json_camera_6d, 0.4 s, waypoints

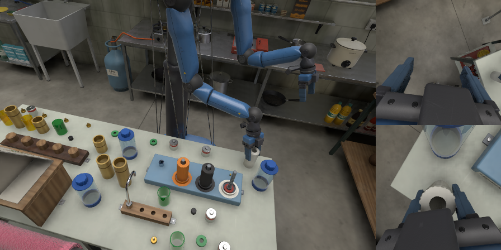R 325 152 1070, 12 88 46, -85 33 -41, 53. L 613 -152 1098, 24 87 44, -71 46 -52, 94. Base. Camera 925, 6 -71 -70
{"right": {"position": [0.325, 0.152, 1.070], "rotation": [0.510, 0.344, -0.788, -0.851, 0.333, -0.406], "gripper": 0.053}, "left": {"position": [0.613, -0.152, 1.098], "rotation": [0.659, 0.190, -0.728, -0.714, 0.464, -0.525], "gripper": 0.094}, "base": [0.000, 0.000, 0.000]}

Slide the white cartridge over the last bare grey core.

{"right": {"position": [0.325, 0.146, 1.062], "rotation": [0.510, 0.343, -0.789, -0.851, 0.333, -0.406], "gripper": 0.043}, "left": {"position": [0.613, -0.152, 1.098], "rotation": [0.659, 0.190, -0.728, -0.714, 0.464, -0.525], "gripper": 0.094}, "base": [0.000, 0.000, 0.000]}
